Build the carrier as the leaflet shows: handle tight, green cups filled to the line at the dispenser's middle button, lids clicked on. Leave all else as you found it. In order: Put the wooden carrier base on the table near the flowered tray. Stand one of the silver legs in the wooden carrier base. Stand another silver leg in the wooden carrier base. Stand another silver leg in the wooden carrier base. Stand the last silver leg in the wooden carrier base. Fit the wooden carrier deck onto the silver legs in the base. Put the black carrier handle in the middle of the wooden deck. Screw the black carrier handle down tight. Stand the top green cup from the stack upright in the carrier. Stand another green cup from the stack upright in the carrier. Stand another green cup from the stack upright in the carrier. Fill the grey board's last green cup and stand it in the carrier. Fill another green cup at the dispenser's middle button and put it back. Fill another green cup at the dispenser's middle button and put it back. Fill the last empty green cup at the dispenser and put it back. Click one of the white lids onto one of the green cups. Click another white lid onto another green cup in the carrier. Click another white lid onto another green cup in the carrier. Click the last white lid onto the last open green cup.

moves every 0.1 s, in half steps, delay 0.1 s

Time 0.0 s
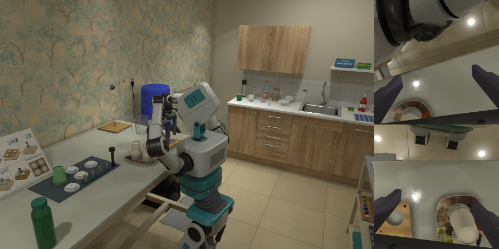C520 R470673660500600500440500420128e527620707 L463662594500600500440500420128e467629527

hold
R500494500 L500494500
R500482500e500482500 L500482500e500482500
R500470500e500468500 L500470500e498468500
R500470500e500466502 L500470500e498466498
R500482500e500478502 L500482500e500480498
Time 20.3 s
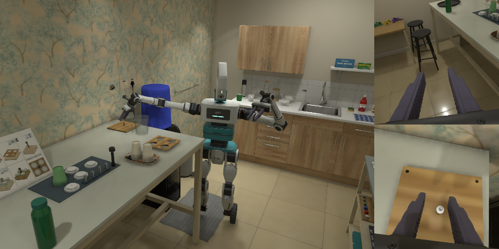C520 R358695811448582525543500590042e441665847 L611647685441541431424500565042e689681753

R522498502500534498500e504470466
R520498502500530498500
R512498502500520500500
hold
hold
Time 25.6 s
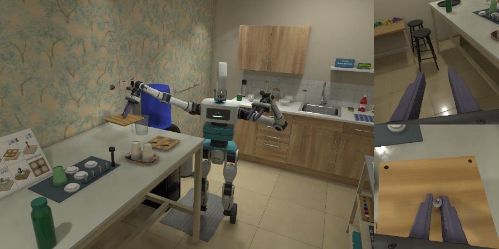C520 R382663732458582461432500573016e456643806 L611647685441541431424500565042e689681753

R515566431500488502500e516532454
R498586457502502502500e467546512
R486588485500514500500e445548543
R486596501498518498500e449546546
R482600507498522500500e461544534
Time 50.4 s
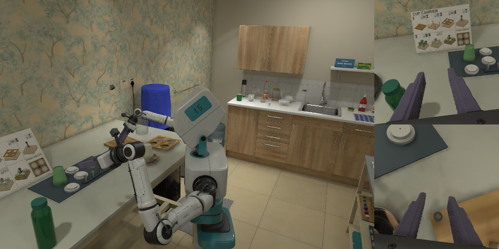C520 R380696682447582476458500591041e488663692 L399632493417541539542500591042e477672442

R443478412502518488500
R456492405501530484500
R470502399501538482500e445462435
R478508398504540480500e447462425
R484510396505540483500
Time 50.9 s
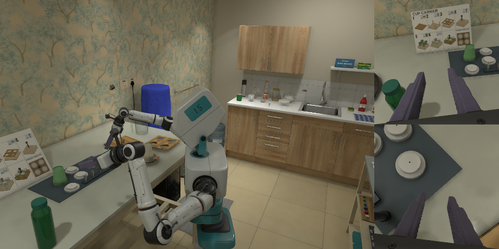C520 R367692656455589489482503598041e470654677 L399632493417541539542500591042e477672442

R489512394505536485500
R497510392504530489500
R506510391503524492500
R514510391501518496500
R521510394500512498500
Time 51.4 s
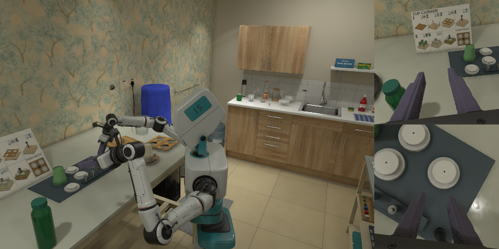C520 R366695627465593504511500599041e458648655 L399632493417541539542500591042e477672442

R523508409
R520506426
R511502459498500498500
R503500486
R500502500
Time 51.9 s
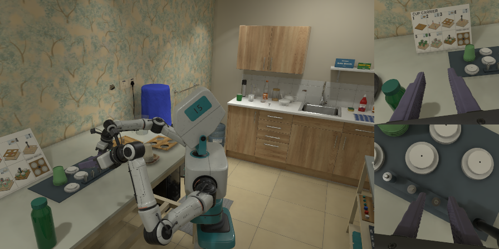C520 R370697608466594506515500599041e455646645 L399632493417541539542500591042e477672442

hold
R500504500
R500520500
R500540502
R499548504
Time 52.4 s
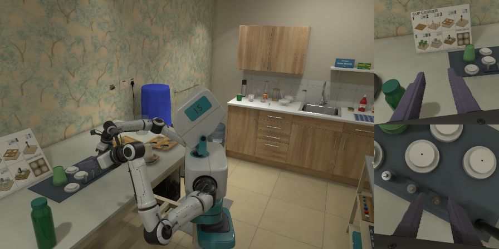C520 R370700608466594505515500599041e455647646 L399632493417541539542500591042e477672442

R500546502
R500526500
R500508502
hold
R500500500500502500460
hold
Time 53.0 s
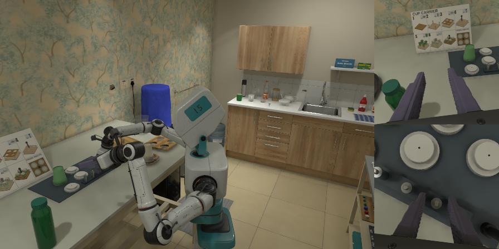C520 R370707608466594505515500599041e454650648 L399632493417541539542500591042e477672442

hold
R500500500
Re504494501
hold
hold
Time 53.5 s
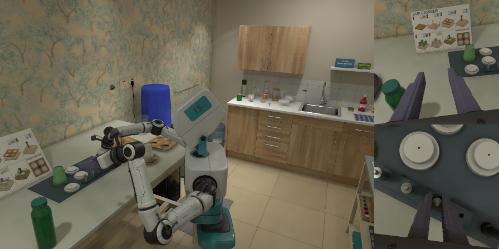C520 R370707608466594505516500599017e454650648 L399632493417541539542500591042e477672442

hold
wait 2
R500478500
R499456504
R494444519500510500500
R489444541500522500500
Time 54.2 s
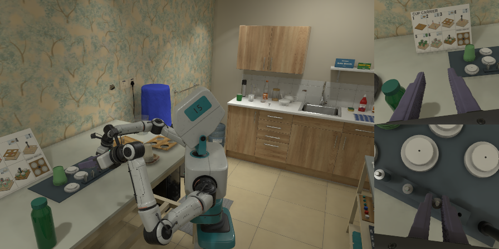C520 R370703609466594505516500599017e455648647 L399632493417541539542500591042e477672442

R484446568500536500500
R481448592500548500500
R493458606500556500500
R510468612502560500500
R524480614502560500500
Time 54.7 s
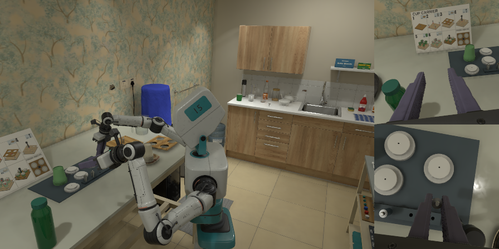C520 R367689629471594516550501587017e455644642 L399632493417541539542500591042e477672442

R534490614502558500500
R538498615500558500500
R540498613500556500500
R543500609500552498500
R548504606502548498500
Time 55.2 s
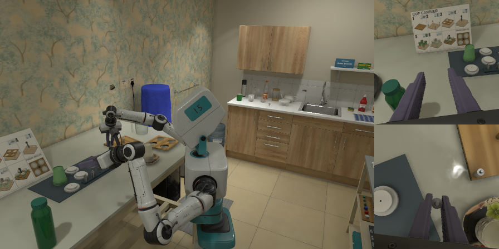C520 R376686660483594529588501547017e459643651 L399632493417541539543500591042e477672442

R552510603502544500500
R555514601500540500500
R559520600500536498500
R560522594500530498500e539504556
R563526591500526500500
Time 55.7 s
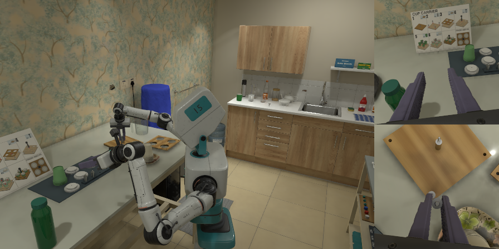C520 R391689688497594534600500508017e465645665 L399632493417541539543500590042e477672442

R565528589500524500500
R565528591500524500500
R562530586500522500500
R549534568500518500500
R533534545500512498500
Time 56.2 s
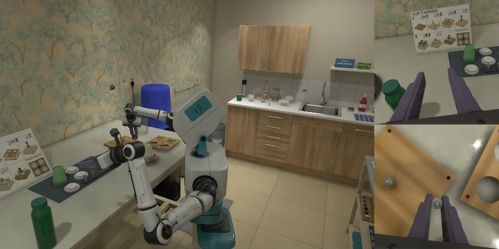C520 R408697713504594533599501485017e478648681 L399632493417541539543500590042e477672442

R516522523500506498500
R505508507
hold
hold
R505502515
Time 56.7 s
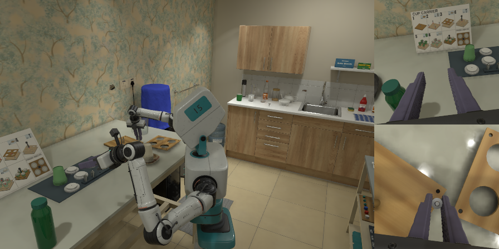C520 R413702719507594533598500479017e481651684 L399632493417541539542500591042e477672442

R509508530
R509514530
R505514517
R501508506
hold
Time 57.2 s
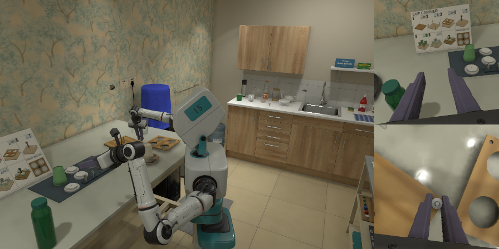C520 R414704724507594533598500479017e482652686 L399632493417541539542500591042e477672442

hold
R500508500
R500514500
R500518500
R500516500
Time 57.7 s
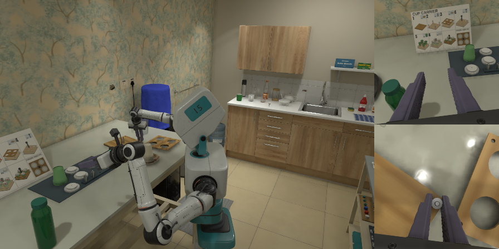C520 R414707724507594533598500479017e482653686 L399632493417541539542500591042e477672442

hold
R500506500
hold
hold
R500502502500500500500
hold
hold
hold
R500500500
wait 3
R500500500500500500521
hold
hold
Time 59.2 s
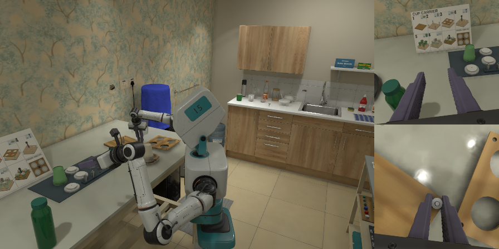C520 R414707724507594534598500479017e483654687 L399632493417541539542500591042e477672442

hold
hold
hold
R500496500
R500476500
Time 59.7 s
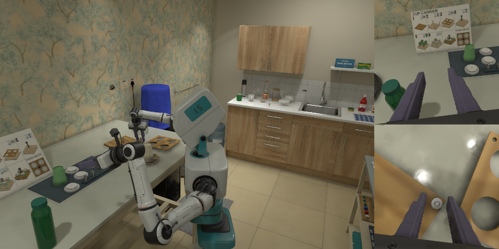C520 R414707724507594534598500479038e483654687 L399632493417541539542500591042e477672442

R497456495500498500500
R486450477502490502500
R473452457502482502503
R457458433501472504500
R446462415501464504504
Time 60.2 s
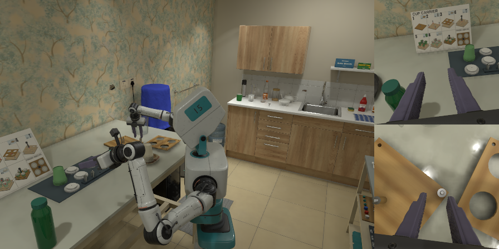C520 R410696718502594535599502489038e482650684 L399632493417541539542500591042e477672442

R442464408503460505500
R442464406503460507500
R442464406501460506500
R440464406501462506500
R438470405503466507500
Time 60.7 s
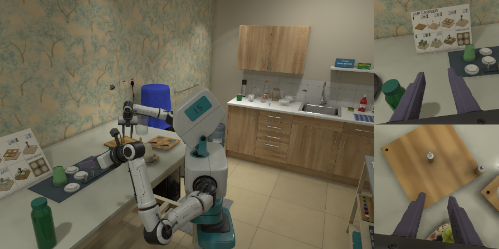C520 R394686693484593534596507526042e477645678 L399632493417541539542500591042e477672442

R438476405505470507500e471480456
R438482405507476507500e467480447
R438486407506482509500
R440492416506488509500
R445496425506492509500
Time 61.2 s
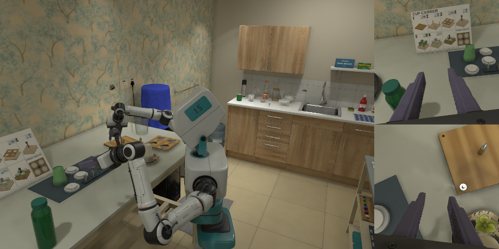C520 R377680667470589534587511548042e468640665 L399632493417541539542500591042e477672442

R448502426509494508500
R451504422509494508500
R453508410510490510500
R457512401512488510500
R466518396512484510500
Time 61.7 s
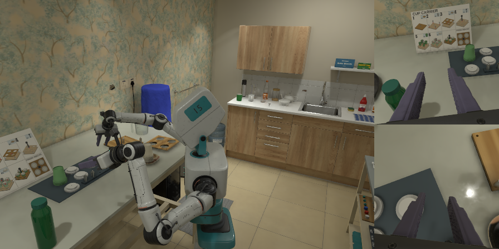C520 R363682644461583539582512556042e459641648 L399632493417541539542500591042e477672442

R475522394513480508500
R485526392513478506500
R491528391515476507500
R493528391515476507500
R495528391515476507500
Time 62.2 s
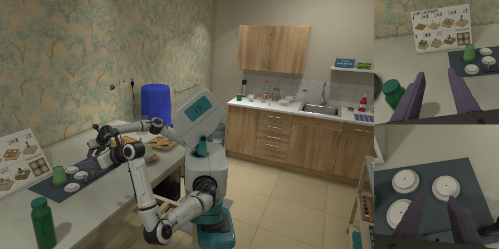C520 R358688615447575541569509572042e454643633 L399632493417541539542500591042e477672442

R495528391517478507500
R495528395517478507500
R496524408513482506500
R498518431511486504500
R499508463
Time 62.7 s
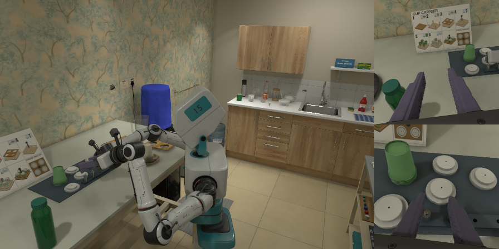C520 R357695588436565540554501584042e452647616 L399632493417541539542500591042e477672442

hold
hold
hold
R498520500e502500500
R498542502
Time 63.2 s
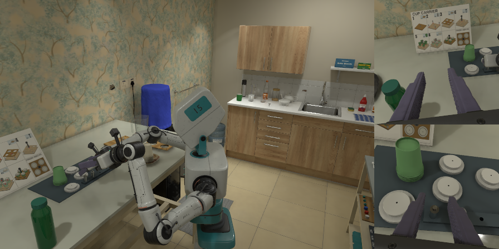C520 R357696585435564540552500586042e452648613 L399632493417541539542500591042e477672442

R498550502500498500500
R495544503
R498528502
hold
hold
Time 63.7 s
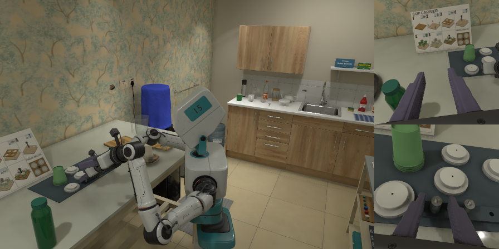C520 R356707585434564539551500586042e451652613 L399632493417541539542500591042e477672442

R502498500500500500460
R500500500500500500460
R500500500500500500460
R500500498500500500467
hold
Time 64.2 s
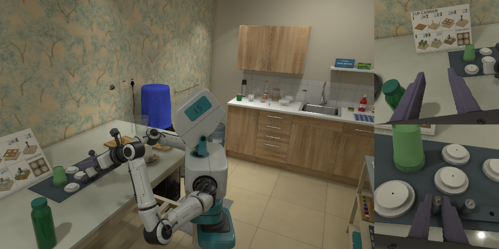C520 R356707585434564539551500586017e451652613 L399632493417541539542500591042e477672442

hold
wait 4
R500478500
R499458504
R496448522500502500500
R492450543
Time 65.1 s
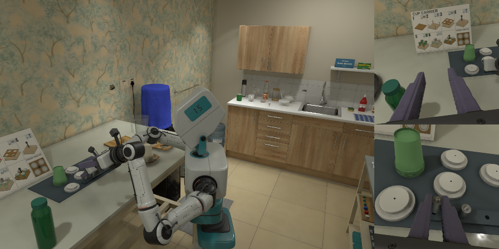C520 R356701586434564539551500586017e452650613 L399632493417541539542500591042e477672442

R485452570498504500500
R481454592498506500500
R481456602500506500500
R485460603502506500500
R491464606502506500500
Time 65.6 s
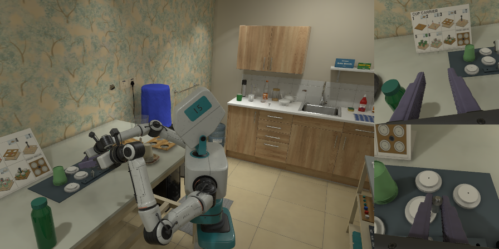C520 R352688608436565542555500584017e453644626 L399632493417541539543500591042e477672442

R498470609500506500500
R506478611500506500500
R514486610500506500500
R521492609500506500500
R523496610500506500500e533490573
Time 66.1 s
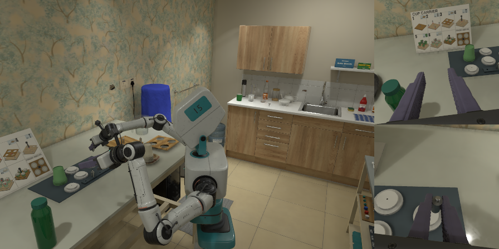C520 R353682638438564545559500581017e458640645 L399632493417541539543500590042e477672442

R525498610500506500500
R525498610500506500500
R525498610500506498500
R525498610500506498500
R525496608500506500500
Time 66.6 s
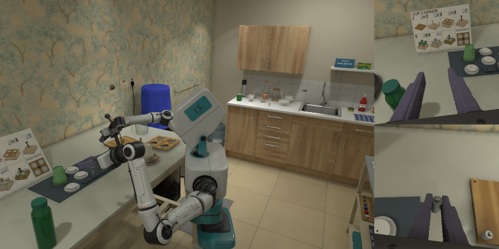C520 R360681668441565548563500577017e468640665 L399632493417541539543500590042e477672442

R525496608
R525498610500504500500
R525498610502506500500
R525496610502506500500
R527498611500506500500
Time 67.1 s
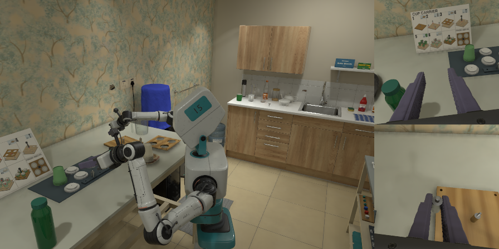C520 R367681698443564551567500574017e478645679 L399632493417541539543500590042e477672442

R529508607500506502500
R532520605500508500500
R534532602502510500500
R537544596500512500500
R539556588500512500500
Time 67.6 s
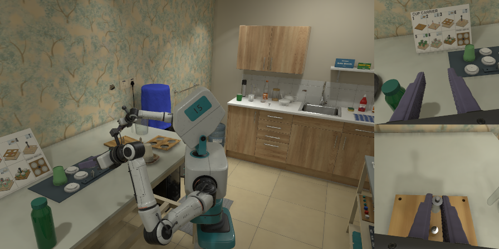C520 R376686727447564555572500569017e486651688 L399632493417541539543500591042e477672442

R540562582500512500500e524538525
R531558563502510500500e517536519
R521550542502508500500
R509530520
R503510505
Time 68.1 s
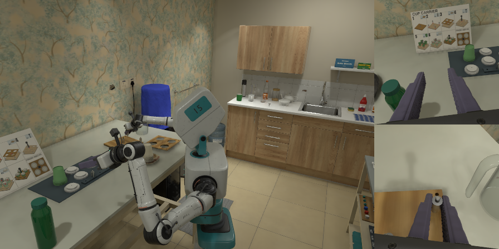C520 R384701744452564560578500563017e491660693 L399632493417541539542500591042e477672442

hold
hold
R487502514
R474504530
R467504535
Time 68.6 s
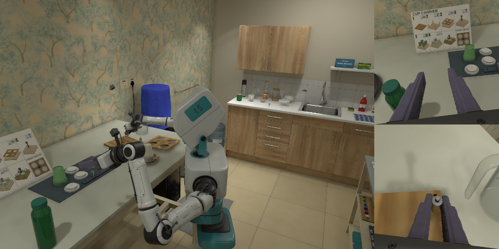C520 R383701747452564560578500562017e490661693 L399632493417541539542500591042e477672442

R470504533
R477508524
R487512514500500502500
R495510507
hold
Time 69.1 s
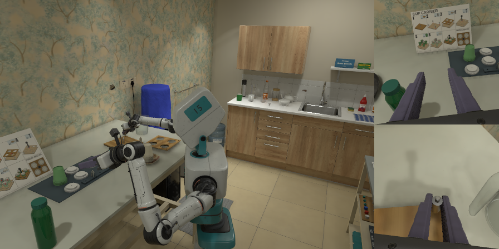C520 R377704753452564560578500562017e480662687 L399632493417541539542500591042e477672442

hold
hold
R500506500
R500512500
R500516500
R500518500
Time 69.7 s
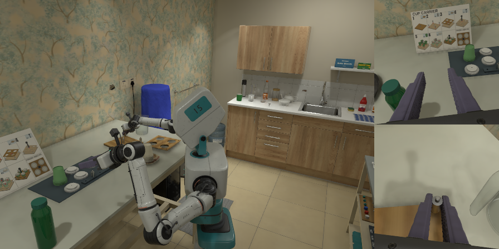C520 R377705754452564560578501562017e480663687 L399632493417541539542500591042e477672442

hold
hold
hold
R500502500500500498521
hold
hold
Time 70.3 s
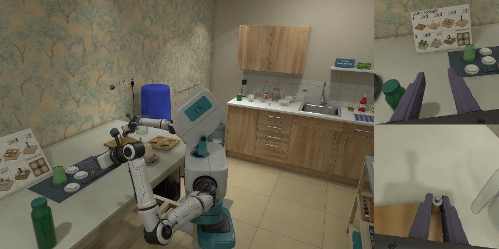C520 R377707754452564560578500563017e480664687 L399632493417541539542500591042e477672442

hold
R500502500
hold
R500486500
R500462500
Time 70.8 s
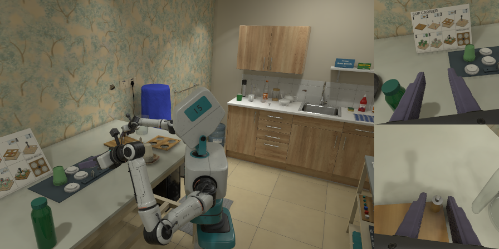C520 R377707753452564560578500563038e480664687 L399632493417541539542500591042e477672442

R496448487
R494452468
R486462441500498502503
R481470413
R480474399500498500500e499474492
